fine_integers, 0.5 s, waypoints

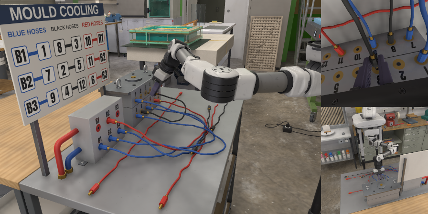R 853 -69 124, 49 1 -87, 0 100 1, 15. Base. Camera 424 891 489, 35 -85 -38, -93 -38 -2
85346,-6873,12377,21,26279,87,1481,0,0,0

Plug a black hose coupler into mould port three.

85977,-6832,12177,54,26262,81,0,-24,31,2
